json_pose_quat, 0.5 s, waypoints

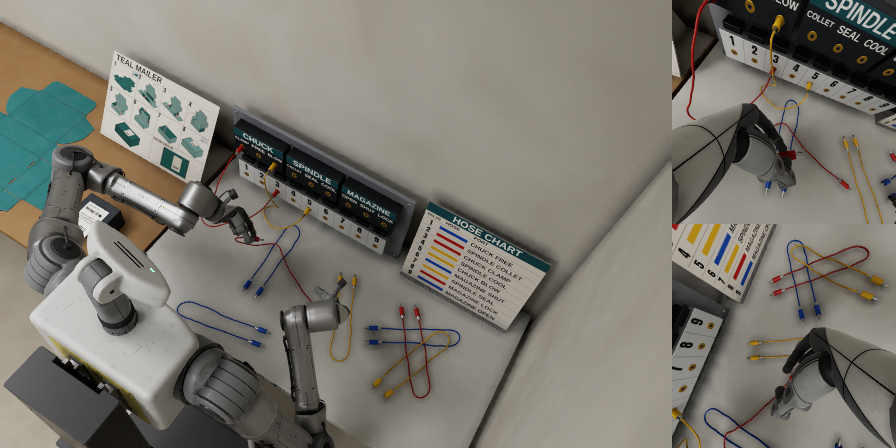R 514 -220 130, 48 69 -54, 18 -68 -71, 11, tips 16 31 122, 18 70 123, 7 47 80, -11 43 71. L 531 36 166, -12 -77 -63, -73 -36 58, 0, tips 18 -39 122, 19 -62 123, 7 -49 68, -11 -47 60. Base. Camera -204 -547 1715, 49 23 -84, 52 -85 8
{"right": {"position": [0.514, -0.220, 0.130], "rotation": [0.397, -0.879, 0.017, -0.264], "gripper": 0.011, "thumb": [0.016, 0.031, 0.122], "index": [0.018, 0.070, 0.123], "middle": [0.007, 0.047, 0.080], "ring": [-0.011, 0.043, 0.071]}, "left": {"position": [0.531, 0.036, 0.166], "rotation": [0.414, 0.815, -0.385, 0.124], "gripper": 0.000, "thumb": [0.018, -0.039, 0.122], "index": [0.019, -0.062, 0.123], "middle": [0.007, -0.049, 0.068], "ring": [-0.011, -0.047, 0.060]}, "base": [0.000, 0.000, 0.000]}

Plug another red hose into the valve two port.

{"right": {"ring": [-0.011, 0.044, 0.071]}, "left": {"position": [0.564, 0.104, 0.137], "rotation": [0.458, 0.863, -0.109, 0.181], "thumb": [0.019, -0.051, 0.117], "index": [0.021, -0.049, 0.116], "middle": [0.007, -0.048, 0.068], "ring": [-0.011, -0.046, 0.060]}}
